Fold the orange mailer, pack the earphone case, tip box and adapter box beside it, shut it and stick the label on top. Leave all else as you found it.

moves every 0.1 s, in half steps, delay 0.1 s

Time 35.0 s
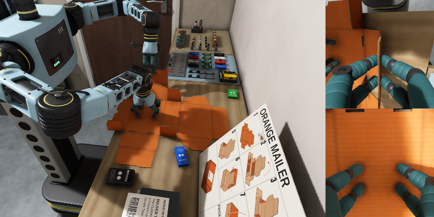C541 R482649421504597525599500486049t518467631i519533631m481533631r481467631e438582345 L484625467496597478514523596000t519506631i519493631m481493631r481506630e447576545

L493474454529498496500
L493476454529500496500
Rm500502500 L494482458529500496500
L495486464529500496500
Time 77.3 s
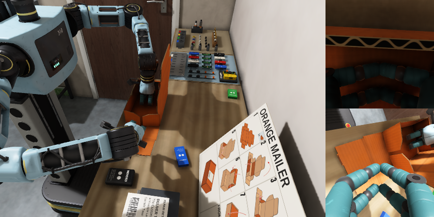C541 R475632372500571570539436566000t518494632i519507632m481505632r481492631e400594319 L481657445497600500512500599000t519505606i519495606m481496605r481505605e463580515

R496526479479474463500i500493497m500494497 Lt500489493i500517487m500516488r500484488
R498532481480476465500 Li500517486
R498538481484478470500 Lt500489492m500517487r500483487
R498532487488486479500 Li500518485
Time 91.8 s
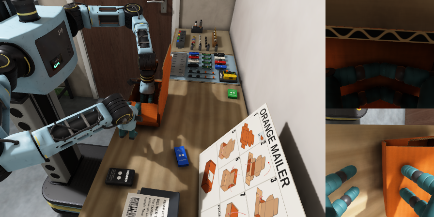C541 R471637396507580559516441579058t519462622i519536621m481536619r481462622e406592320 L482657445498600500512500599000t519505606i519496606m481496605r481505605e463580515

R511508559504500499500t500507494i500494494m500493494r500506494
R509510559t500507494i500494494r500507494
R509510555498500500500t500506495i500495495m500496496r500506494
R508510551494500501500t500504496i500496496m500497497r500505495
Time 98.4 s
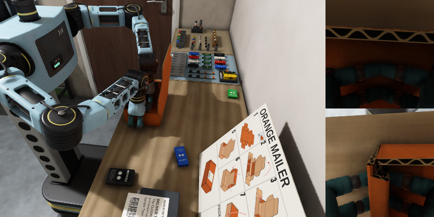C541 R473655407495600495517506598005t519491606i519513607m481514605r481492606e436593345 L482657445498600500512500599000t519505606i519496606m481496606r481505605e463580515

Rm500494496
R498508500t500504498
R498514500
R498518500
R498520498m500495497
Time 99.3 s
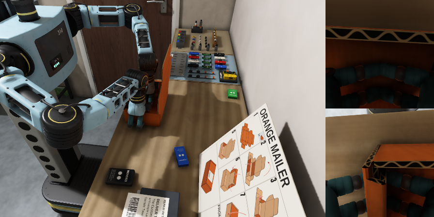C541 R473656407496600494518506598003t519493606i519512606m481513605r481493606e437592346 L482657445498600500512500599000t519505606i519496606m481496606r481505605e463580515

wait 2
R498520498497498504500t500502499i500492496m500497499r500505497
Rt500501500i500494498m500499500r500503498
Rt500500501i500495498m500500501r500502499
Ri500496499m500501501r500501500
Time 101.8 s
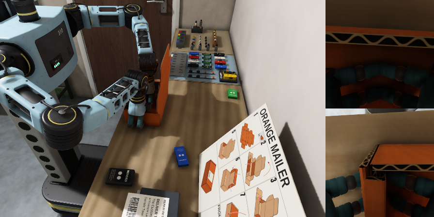C541 R474654408496600497517503598016t519485607i519517606m481521606r481486607e436592344 L482657445498600500512500599000t519505606i519496606m481496606r481505605e463580515

R500398502t500498501i500501502r500496502e500458488
R500400502t500504501i500497502m500497502r500503502e505454495
R499424504i500496501m500496501
R499454504i500496501m500496501
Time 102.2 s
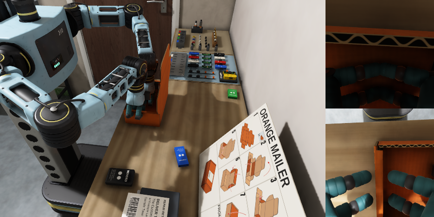C541 R474638408497600501517500599015t519485609i519516609m481518608r481484609e436585343 L482657445498600500512500599000t519505606i519496606m481496606r481505605e463580515

R501482506t500505500i500495500m500496501r500505500
R501500504t500505500i500495500m500496501r500505500
R502512502t500505500i500495500m500495500r500505500
R500520502t500505500i500495500m500495500r500505500
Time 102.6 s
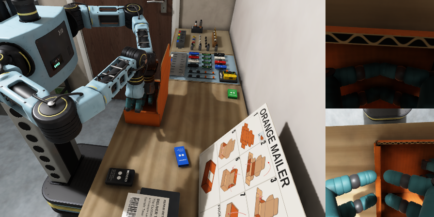C541 R474634409496600500517500599004t519491609i519511609m481514609r481490609e437584343 L482657445498600500512500599000t519505606i519496606m481496606r481505605e463580515

R500530500t500505500i500495500m500495500r500505500
R500536502i500495500m500495500
R500534500m500495500
R500530502t500501499i500498498m500499499r500501500
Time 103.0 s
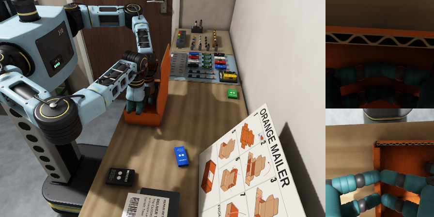C541 R474638409497600500517500599000t519495609i519507610m481509610r481495608e437586343 L482657445498600500512500599000t519505606i519496606m481496606r481505606e463580515

R500530502t500502499i500496497m500497497r500502500
Ri500495496m500496496r500502500
R501522504
R501516504r500502502
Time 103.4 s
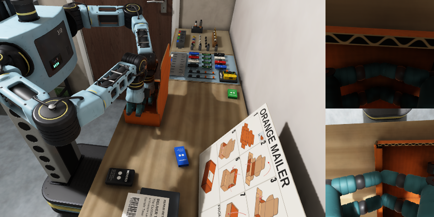C541 R474639409497600501517500599000t519496605i519507609m481508609r481497604e437586343 L482657445498600500512500599000t519505606i519496606m481496606r481505606e463580515

R500498502
R499478504
R500464510
R501456515t500503499r500503500
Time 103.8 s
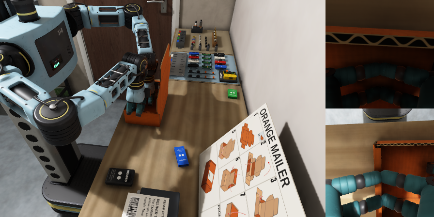C541 R474638409496600500517500599000t519495608i519507609m481508609r481497606e437586344 L482657445498600500512500599000t519505606i519496606m481496606r481505606e463580515

R501466515i500494496m500494496r500503499
hold
hold
hold
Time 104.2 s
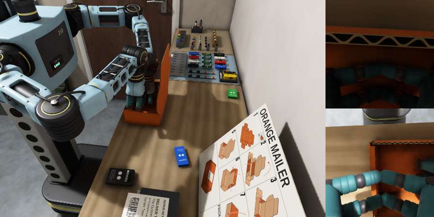C541 R474633411496600500517500599000t519496608i519507609m481508610r481497607e438584345 L482657445498600500512500599000t519505606i519496606m481496606r481505606e463580515

hold
Rt500502499i500496497m500496497r500501500
Rt500501500i500498498m500498498r500499501
R498502498t500500499m500499498
Rt500500499i500498498
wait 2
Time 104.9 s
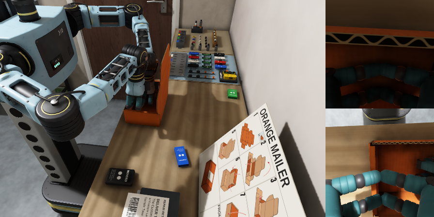C541 R474633411496600500517500599000t519495608i519507609m481509609r481496607e438584345 L482657445498600500512500599000t519505606i519496606m481496606r481505606e463580515

hold
R496478477 L489486502502506502500t500493496i500511493m500510494r500490494
R494460458 L484456501501510504500t500494498i500509495m500508496r500491496
R492460458 L482416498t500495498i500508496m500507497r500492497
L488386498500508502500i500507495m500507496r500493496
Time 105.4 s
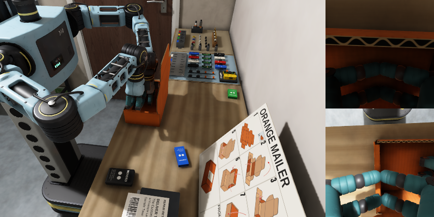C541 R474629407496600500517500599000t519495608i519507609m481509609r481496608e435582341 L481653445497600501515500599000t519505608i519495608m481495608r481506607e463578516

L498382512500516500500t500496497i500507495m500507496r500494496e492444521
Re500496500 L508390530500530500500m500506496
L518406553500542500500t500496498i500506496
Ri500499499m500498499 L525420570500546500500r500495496
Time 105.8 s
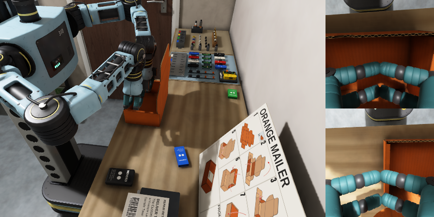C541 R473627405496600501517500599000t519495608i519507609m481509609r481496608e435581340 L481635447497600501526500597000t519506608i519495608m481495609r481506608e461569521

Rr500501500 L530434584500548500500t500497499i500504498m500504498r500497498
L533444590500548498500t500499499i500501499m500501499r500499499
L536450595498548498500t500500499r500499499
Ri500498498 L536456597500548498500r500499499
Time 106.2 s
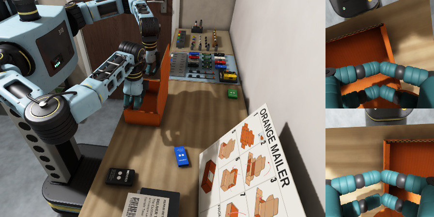C541 R473627405496600500517500599000t519495608i519508609m481509609r481496608e435581340 L486623460498600501551501586000t519506609i519494609m481494609r481507609e456566532

L535458599500548498500
Rm500497498 L537458599500546498500
L537460599500542498500
L536462593500536498500
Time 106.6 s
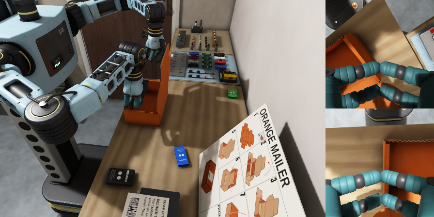C541 R473627405496600500517500599000t519495608i519508609m481509609r481496608e435581340 L492616477499600500573501569000t519507609i519494609m481494609r481507609e450566542

L526474566500526498500m500501498
L513484537i500501498
L502494511
hold
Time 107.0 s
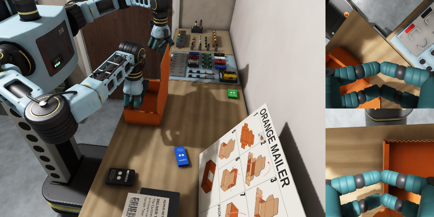C541 R473627405496600500517500599000t519495608i519508609m481509609r481496608e435581340 L497612487500600499582501558000t519507609i519494609m481494608r481507609e447566545

hold
Rm500498498
hold
Lm500502499
R496498497 L496500499
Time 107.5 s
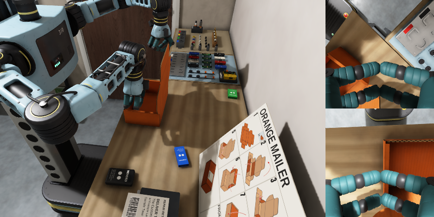C541 R473627405496600500517500599000t519495608i519508609m481509609r481496608e435581340 L496612487500600500582500558000t519507608i519494608m481494608r481507609e447566545

Li500502499
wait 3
Lt500501502i500500502m500500502r500501502
Lt500512514i500488514m500488514r500512514
Lt500534524i500464524m500465524r500535524
